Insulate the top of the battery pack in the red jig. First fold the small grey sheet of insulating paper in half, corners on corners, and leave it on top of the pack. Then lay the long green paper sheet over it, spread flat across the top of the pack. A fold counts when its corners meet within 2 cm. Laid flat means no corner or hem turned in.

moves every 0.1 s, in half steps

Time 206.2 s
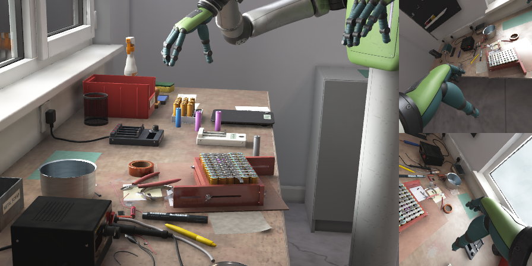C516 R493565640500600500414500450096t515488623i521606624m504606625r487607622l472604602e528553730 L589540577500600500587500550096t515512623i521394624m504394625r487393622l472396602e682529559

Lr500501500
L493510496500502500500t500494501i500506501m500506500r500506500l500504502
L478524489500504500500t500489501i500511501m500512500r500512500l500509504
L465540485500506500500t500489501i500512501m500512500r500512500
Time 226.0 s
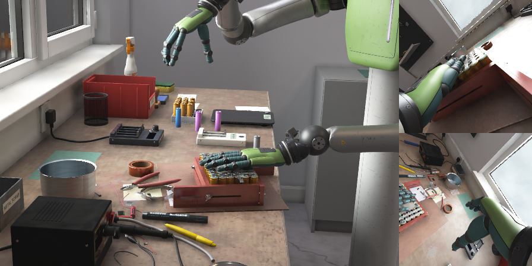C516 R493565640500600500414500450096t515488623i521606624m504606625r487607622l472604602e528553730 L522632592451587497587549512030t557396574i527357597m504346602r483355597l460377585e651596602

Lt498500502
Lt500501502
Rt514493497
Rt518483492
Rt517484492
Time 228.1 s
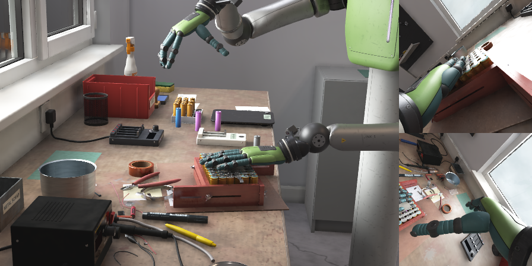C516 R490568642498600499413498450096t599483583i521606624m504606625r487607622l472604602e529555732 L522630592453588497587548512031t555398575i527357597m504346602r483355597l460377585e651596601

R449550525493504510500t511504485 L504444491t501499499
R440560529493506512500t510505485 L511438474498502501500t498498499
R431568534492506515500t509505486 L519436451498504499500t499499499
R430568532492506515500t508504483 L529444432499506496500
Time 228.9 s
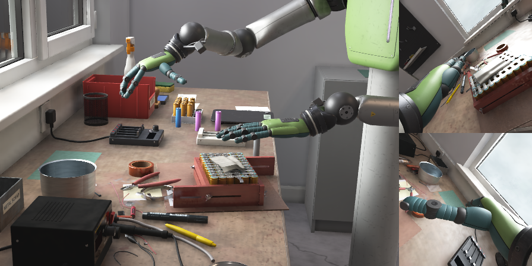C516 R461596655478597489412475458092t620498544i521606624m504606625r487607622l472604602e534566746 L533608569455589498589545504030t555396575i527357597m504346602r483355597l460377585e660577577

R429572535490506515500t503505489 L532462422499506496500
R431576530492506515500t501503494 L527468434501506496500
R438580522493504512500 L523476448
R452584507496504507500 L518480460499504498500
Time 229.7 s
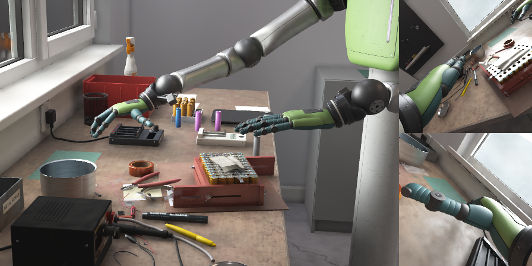C516 R440629660466593483415462464087t623504533i521606624m504606625r487607622l471603603e538572733 L541598550458591499591542499030t555396575i527357597m504346602r483355597l460377585e665566569

R492532494
R495516497
hold
hold
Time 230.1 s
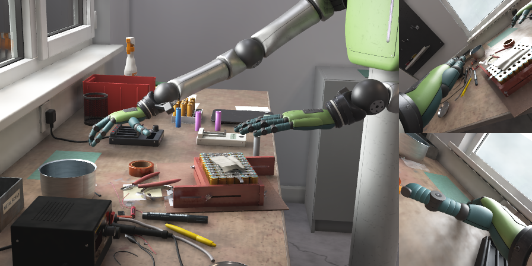C516 R439633659466593483414463464087t623504533i521606624m504606625r487607622l471603603e539572727 L541599550458591499591542499030t555396575i527357597m504346602r483355597l460377585e665566569

hold
R500502500
R500512500
R500522500
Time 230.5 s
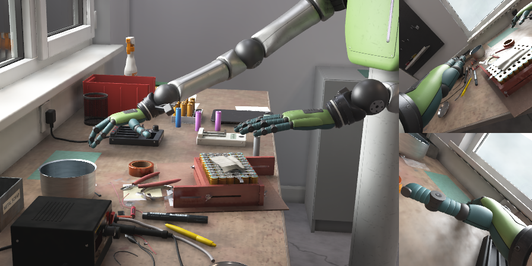C516 R439635659466593483414463464087t623504533i521606624m504606625r487607622l471603603e539572726 L541599550458591499591542499030t555396575i527357597m504346602r483355597l460377585e665566569

R502526501
R501524502
R500518500
R500512500
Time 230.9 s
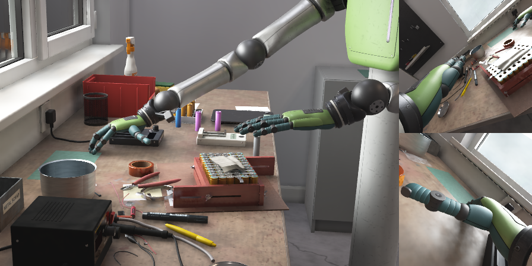C516 R439639659466593483414463464087t623504533i521606624m504607625r487607622l471603603e540572722 L541599550458591499591542499030t555396575i527357597m504346602r483355597l460377585e665566569

R500510500
R500510500500500500500
R501510502
hold
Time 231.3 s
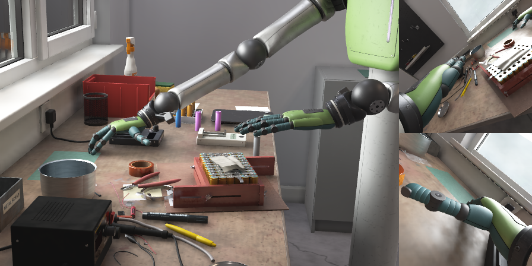C516 R439640659465592483415461464088t623504533i521607624m504608625r487607622l471603603e540571720 L541599550458591499591542499030t555396575i527357597m504346602r483355597l460377585e665566569

hold
R504508501501502498500
R514508498503508495500
R527508492506514492500
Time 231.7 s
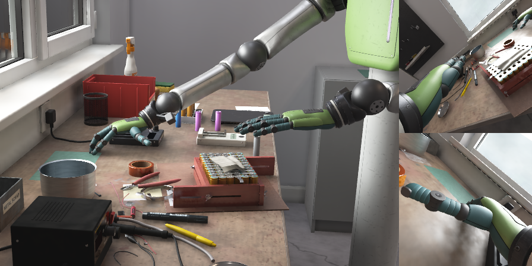C516 R440640659466593485413463468090t623504533i521608623m504610624r487607622l471603603e541573721 L541599550458591499591542499030t555396575i527357597m504346602r483355597l460377585e665566569

R542506486508522492500
R551506482509528489500
R559506479508532485500
R562508476505532482500
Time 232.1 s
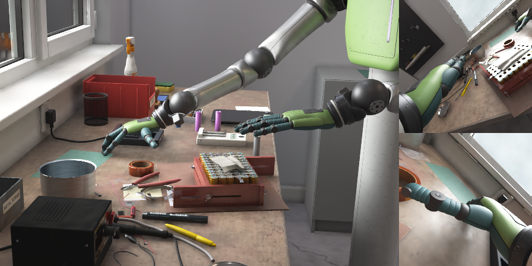C516 R451639655470595496406469485091t623504533i521609623m504612624r487607622l471603603e546579721 L541599550458591499591542499030t555396575i527357597m504346602r483355597l460377585e665566569

R562508476503534481500
R562510476503534481500
R561510474501532481500
R561510474500534479500
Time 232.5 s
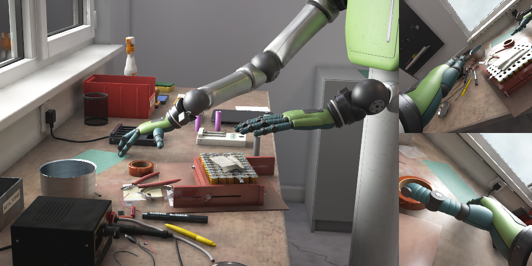C516 R463638649479598502403479509093t623504533i521611622m504614623r487607622l471603603e551581713 L541599550458591499591542499030t555396575i527357597m504346602r483355597l460377585e665566569

R559510475500534479500
R557512474498534478500
R557512474496534478500
R557512474496534478500
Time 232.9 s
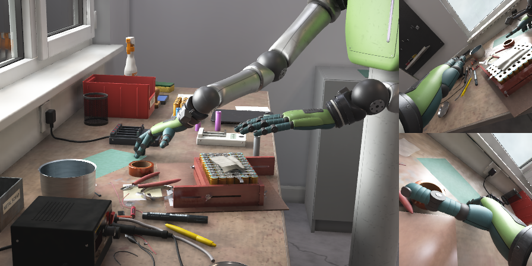C516 R474636643489599504407488533094t623504533i521611622m505616622r487607622l471603603e554578703 L541599550458591499591542499030t555396575i527357597m504346602r483355597l460377585e665566569

R554512477494532479500
R548514478494528479500
R541514482495524481500
R534514486496518485500
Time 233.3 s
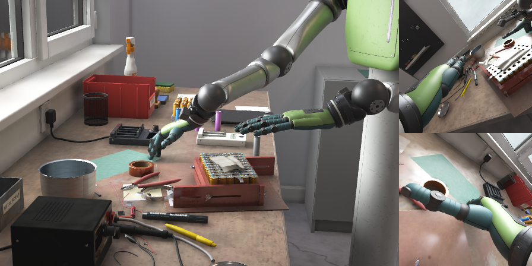C516 R483635638497600502414496551095t623504533i521611622m505617622r487607622l471603603e556572693 L541599550458591499591542499030t555396575i527357597m504346602r483355597l460377585e665566569

R522516496496510487500
hold
R509518502495502491500
hold
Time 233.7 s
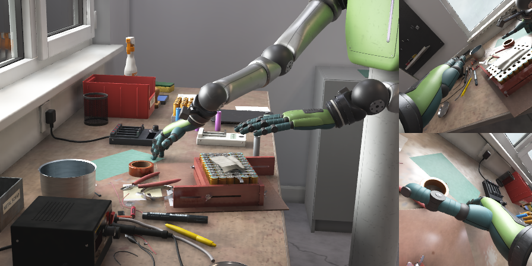C516 R484634638498600502415497553094t623504533i521610622m506617622r487607622l471603603e557571692 L541598550458591499591542499030t555396575i527357597m504346602r483355597l460377585e665566569

hold
hold
R509514504497508490500
R511510503497512490500
R510510506497516490500
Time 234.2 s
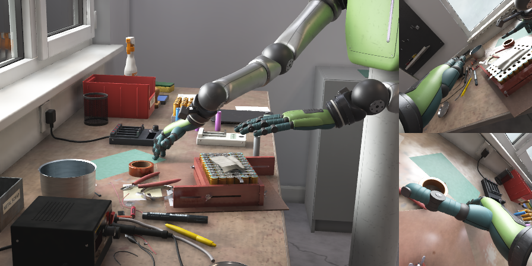C516 R484634638499600502417498555093t623504533i521609623m506615623r487607622l471603603e557570690 L541599550458591499591542499030t555396575i527357597m504346602r483355597l460377585e665566569

R508512506498518492500
R508514506500516492500
R510512506500514492500
hold
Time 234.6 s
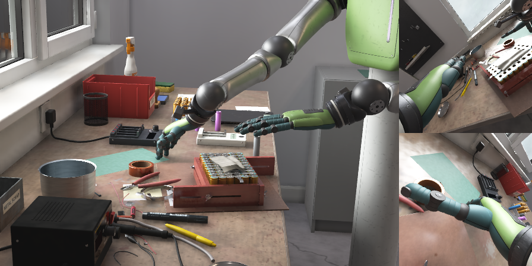C516 R485634638501600503424498564091t623504533i521607624m506613623r487607622l471603603e556563686 L541599550458591499591542499030t555396575i527357597m504346602r483355597l460377585e665566569

hold
hold
R505496505t490489533i500494502m498488502r500494500l501497502
R504482505t468483561i500488502m498482502r500489500l501493504e491522525
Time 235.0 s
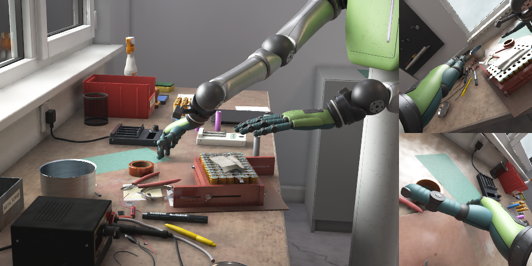C516 R486633639502600503424499565089t622503540i521606624m505609624r487606622l471603603e556564686 L541599550458591499591542499030t555396575i527357597m504346602r483355597l460377585e665566569

R495476504497492497500t440486575i500489501r500488500l501493504e485524535
R487480506498482499500t414499559i500489500m500488500r500488500l501493504e482524540
R481482507498474499500t421511533i500490499m500488500r500488500l501492503e478524548
R477478508498468499500i500489500m500488500r500488500l501493503e474520555
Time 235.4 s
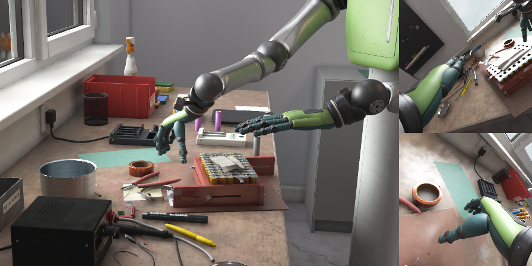C516 R483629640502600502417501556083t537492623i521590626m504590625r488590622l472592608e552569695 L541599550458591499591542499030t555396575i527357597m504346602r483355597l460377585e665566569

R477476508498464499500t478510502i500489500m500488500r500488500l501491501
R477480508498464499500t494511500i500488500m500488500r500488500l501491500
R476488509498464501500t498512500i500488500m500489500r500490500l500491499
R476494509498464501500t500511500i500495500m500495500r500495500l500491499
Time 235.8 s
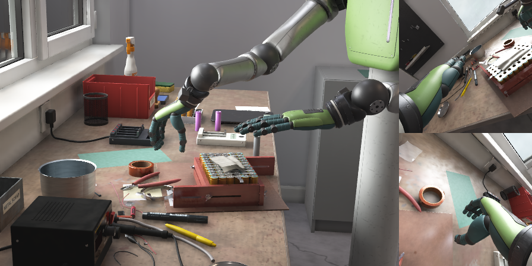C516 R478625642503600502405502532054t515507624i521575625m504575625r488575622l473579609e548573705 L541599550458591499591542499030t555396575i527357597m504346602r483355597l460377585e665566569

R476498509498464501500t500511500i500496500m500496500r500497500l500496500
R476500509498464501500t500512500l500497500
R476500509498464501500t500504500i500496500
R476498509498466499500t501516497i500490498m500495499
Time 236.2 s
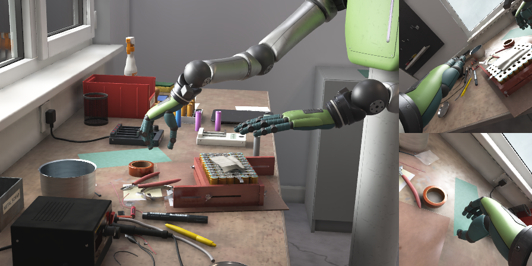C516 R473624643502600501400502504037t515519624i521571625m504571625r488572622l472574609e545575713 L541599550458591499591542499030t555396575i527357597m504346602r483355597l460377585e665566569

R476500509498466499500t500503500i500500499m500499500
R475498507496464501500t501511498i500496499m500498499
R476498509496464501500t499496501i500506501m500502500
R476500509498466501500i500503501
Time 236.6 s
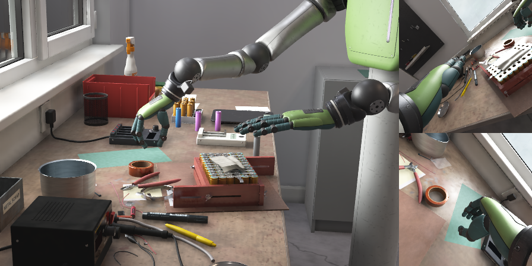C516 R468624645503600501403503477026t516527623i521567625m504569625r488572622l472574609e543574719 L541599550458591499591542499030t555396575i527357597m504346602r483355597l460377585e665566569

R476506509498466501500m500502501
R476514509498464499500
R477520508498466499500
R479522508498468501500
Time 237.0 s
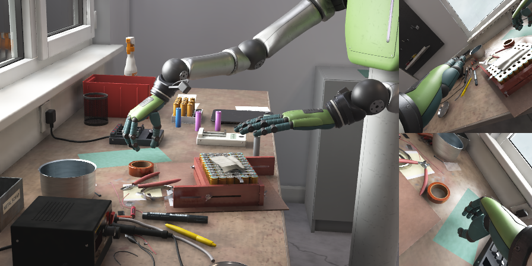C516 R462627647504600500412503453034t515522624i521571625m504571625r488572622l472574609e540571721 L541599550458591499591542499030t555396575i527357597m504346602r483355597l460377585e665566569

R483520505498474501500
R485514504498480501500
R492508502
hold
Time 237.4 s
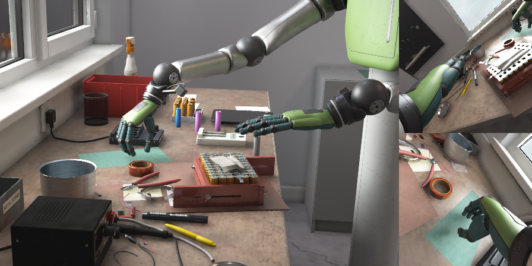C516 R459630648503600500420503440034t515522624i521571625m504571625r488572622l472574609e539569720 L541599550458591499591542499030t555396575i527357597m504346602r483355597l460377585e665566569

hold
R501500504501506502500
R500500506499512502500
R501500510499518502500
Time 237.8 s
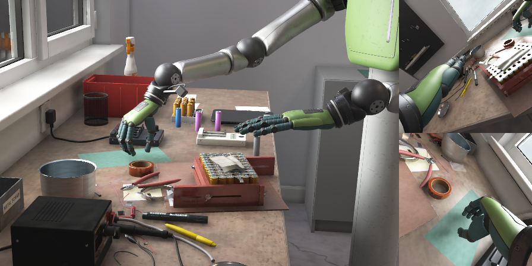C516 R459630649502600499417501444034t515522624i521571625m504571625r488572622l472574609e539570721 L541599550458591499591542499030t555396575i527357597m504346602r483355597l460377585e665566569

R503500512499522502500
R503500510498522501500
R500500508498520501500
R502500506501516502500
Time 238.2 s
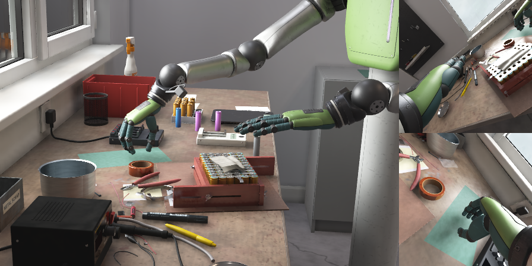C516 R460630651501600497410500457034t515522624i521571625m504571625r488572622l472574609e541573723 L541599550458591499591542499030t555396575i527357597m504346602r483355597l460377585e665566569

R501500504501510502500
R501500502500504500500
hold
hold
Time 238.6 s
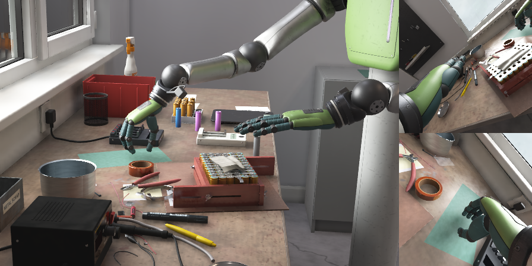C516 R460630651500600498408499462034t515522624i521571625m504571625r488572622l472574609e541574724 L541599550458591499591542499030t555396575i527357597m504346602r483355597l460377585e665566569

R500506500
R500520500
R500524500499502498500
R500520500
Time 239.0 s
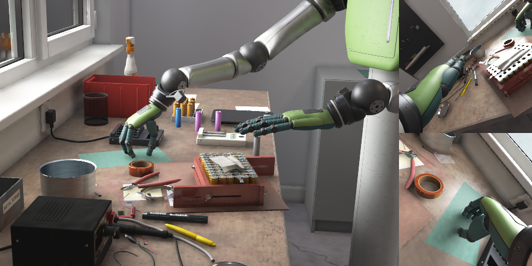C516 R460633651501600497407500462034t515522624i521571625m504571625r488572622l472574609e542574722 L541599550458591499591542499030t555396575i527357597m504346602r483355597l460377585e665566569

R500514500500500500500
R501516502t501501500
hold
Rm500502500
Rm500503501
R503516503
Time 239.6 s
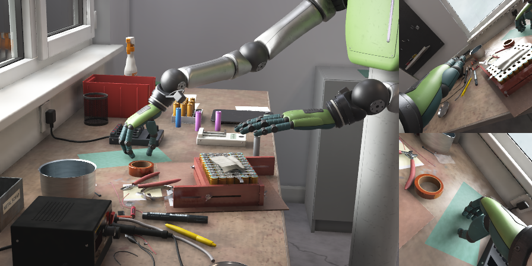C516 R459633651501600497407500462034t514521624i521571625m504570625r488572622l472574609e542574722 L541598550458591499591542499030t555396575i527357597m504346602r483355597l460377585e665566569

R503516503501500498500t502502501
Rt502502501m500503501
hold
Rt502502500
Rt502502500
hold
Rm500503502
Rt501507500i500495500m500497501r500495500l500495500
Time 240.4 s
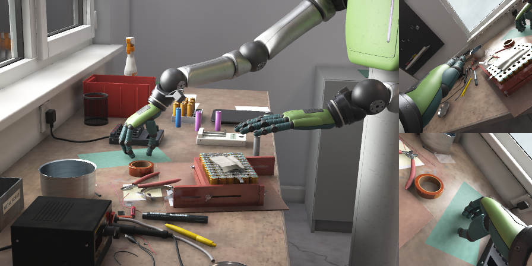C516 R460633651502600497408501462034t514522625i521571625m504571625r488572622l472574609e541573721 L541598550458591499591542499030t555396575i527357597m504346602r483355597l460377585e665566569

R503516503m500496501
R503514503i500495500m500495500r500495500l500495500
Rt500508499i500495500m500495500r500495500l500495500
Rt500508499i500495500m500495500r500495500l500495500
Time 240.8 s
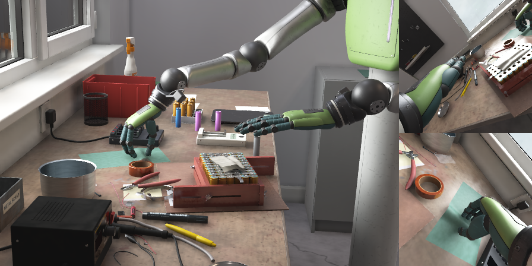C516 R460633651502600497408500462026t515525625i521565625m504567625r488566622l472568609e541574722 L541598550458591499591542499030t555396575i527357597m504346602r483355597l460377585e665566569

Ri500495500m500495500r500495500l500495500
Rt501507499i500495500m500495500r500495500l500495500
R502514506502500499500t501507499i500495500m500495500r500495500l500495500
Ri500496500m500495500r500495500l500496500
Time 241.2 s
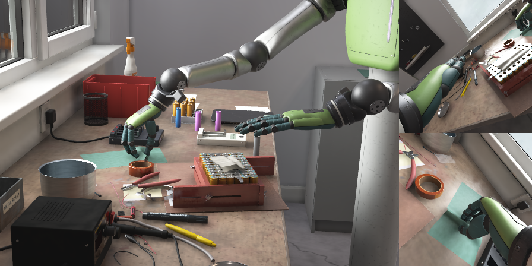C516 R460633651502600498408501462016t515530625i521559626m504562625r488560622l472562609e541574722 L541599550458591499591542499030t555396575i527357597m504346602r483355597l460377585e665566569

Rt500506500i500497500m500495500
Rt500505500
R503514503t500503500m500500501l500499500
Rt501516494i499491497m500496498r500494500l500494500
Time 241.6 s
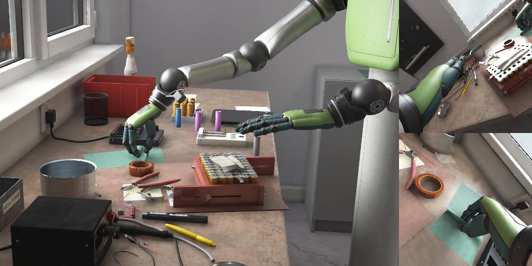C516 R460633651502600498408501462009t515533625i521556625m504558625r488557622l472559609e541574722 L541598550458591499591542499030t555396575i527357597m504346602r483355597l460377585e665566569

R501514504t503530487i499484493m500492496l500493500
R501512504501500498500t503529486i499484493
R501512504t503524490i499487495l501498500
Rt502521491i499489496m501497500
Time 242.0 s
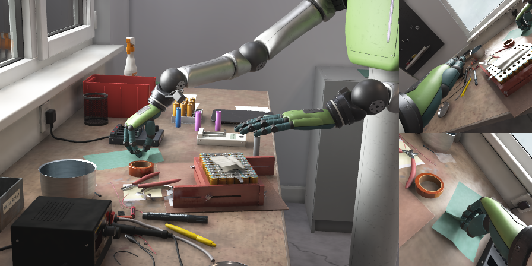C516 R460634651502600498408501462000t516540623i521552624m504553623r488552622l472552609e541573721 L541599550458591499591542499030t555396575i527357597m504346602r483355597l460377585e665566569

R503512503t502518492i499490496m501498500
Rt501514495i499492497r500498500l500498500
Rt500510497i499494499m500500501
Rt500507498i499496499m500501501r500498500
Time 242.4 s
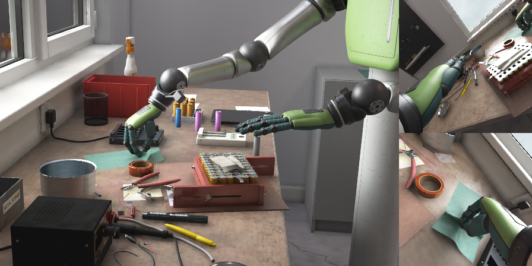C516 R460634651502600498408501462000t516539623i521552625m504552623r487550622l472551609e541573721 L541599550458591499591542499030t555396575i527357597m504346602r483355597l460377585e665566569

Rt500505499i500497499
Rt500504499i500498499r500498499l500499500
R503502503502500499500t500505499i500497499
R503480503501498502500
R503454503500496506500t500506498
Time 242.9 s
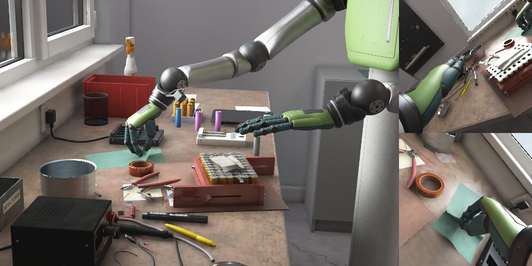C516 R460632651502600498408501461000t516539624i521552625m504553624r487549622l472550609e541574723 L541599550458591499591542499030t555396575i527357597m504346602r483355597l460377585e665566569

R501436502498494507500
R502426499498494507500
R502414499496492509500m500499500
R502406501497492511500
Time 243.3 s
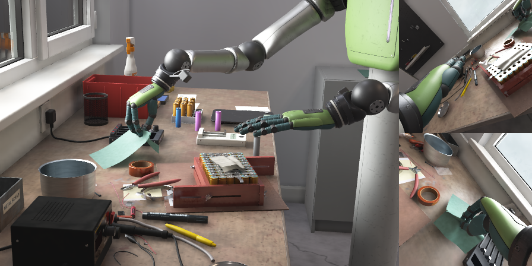C516 R460616651496600496410494457000t516539624i521552625m504553624r487549621l472550609e540574729 L541599550458591499591542499030t555396575i527357597m504346602r483355597l460377585e665566569

R501400502497492511500
R507400496497488511500
R519406486497482511500e485480519
R534426472496476507500e487484512
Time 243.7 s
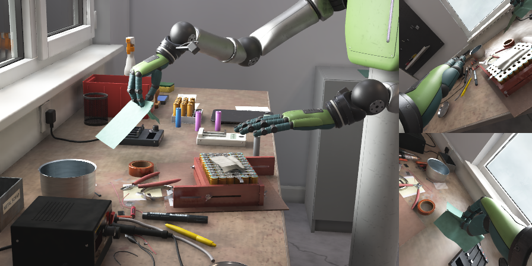C516 R462595650487599493415485449000t515539624i521552625m505553624r487549621l472550609e537571734 L541599550458591499591542499030t555396575i527357597m504346602r483355597l460377585e665566569

R550454455499470502500
R560480446501466502500
R563490443498464501500
R565496442499466498500
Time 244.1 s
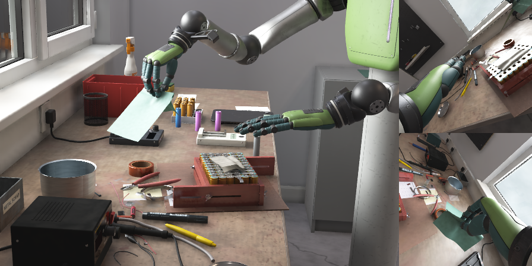C516 R472588641487599489428483432000t515540624i521552625m505553624r487549621l472550609e537570733 L541599550458591499591542499030t555396575i527357597m504346602r483355597l460377585e665566569

R563496443500466500500
R565494442500464500500
R563494445500466500500
R564492440499466498500
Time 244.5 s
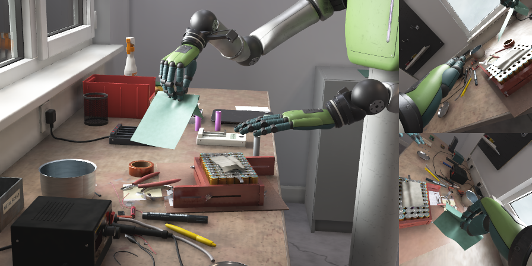C516 R489587626491599486451484414000t515540624i521552625m505553624r487549621l472550609e537570728 L541599550458591499591542499030t555396575i527357597m504346602r483355597l460377585e665566569

R563492443499466498500
R563494443500466500500
R563496443498466501500
R562494441498466501500
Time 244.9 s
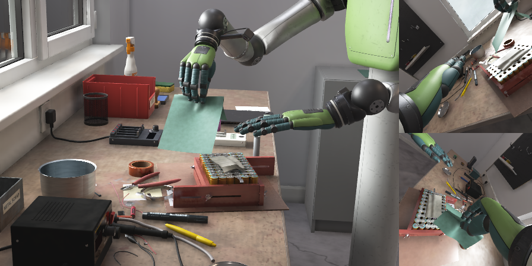C516 R503585614495599484475483405000t515540624i521552625m505553624r487549621l472550609e538568720 L541599550458591499591542499030t555396575i527357597m504346602r483355597l460377585e665566569

R563494443500464500500
R561508443502466499500
R554534449506472498500
R539558462510480499500
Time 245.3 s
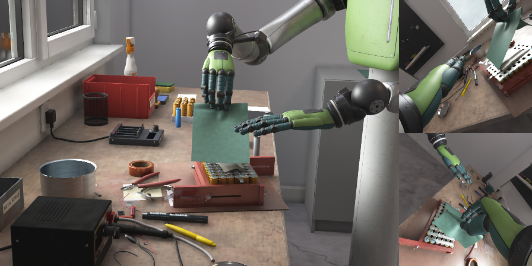C516 R516588602499599486499486401000t515540624i521552625m505553624r487549621l472550609e541566709 L541599550458591499591542499030t555396575i527357597m504346602r483355597l460377585e665566569

R519568480512490499500
R506570492512496499500
R499560498509500502500
R499548498507500502500
